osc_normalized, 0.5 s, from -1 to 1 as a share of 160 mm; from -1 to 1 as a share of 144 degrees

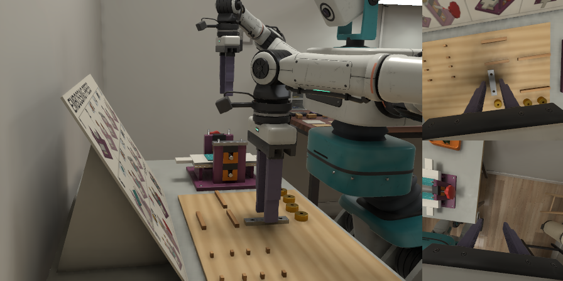R 313 -325 993, 0 0 -100, 1 -100 0, 60. L 363 269 833, 0 0 -100, 1 -100 0, 38. Base. Camera 602 976 1122, -18 -96 -21, -98 18 2

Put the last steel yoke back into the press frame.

[0.000, 0.000, 0.000, 0.000, 0.000, 0.000, 0.06, 0.001, -0.001, -0.057, 0.000, 0.000, 0.000, 1.00, 0.000, 0.000, 0.000]
